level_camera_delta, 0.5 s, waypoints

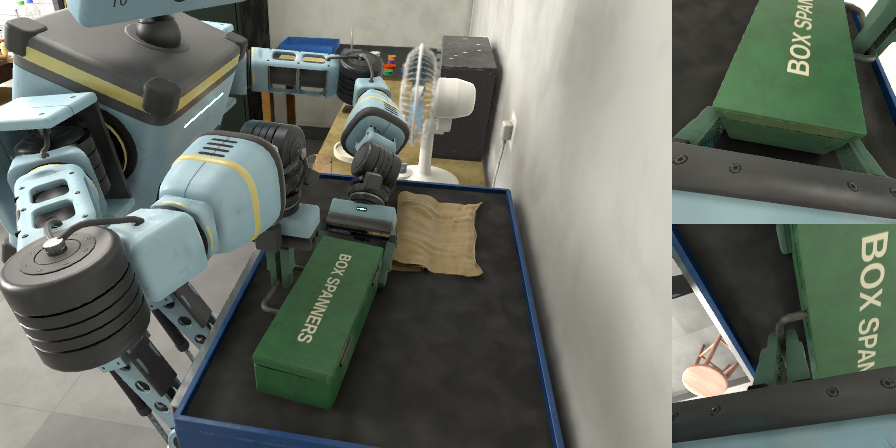R -79 486 620, 1 100 -1, 96 -2 -28, 6. L 23 527 686, -24 55 -80, -96 0 29, 102. Base. Camera 545, 0 53 85, 100 0 0

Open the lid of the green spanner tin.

R502477499500500500494 L503504501505499497490 B499500500
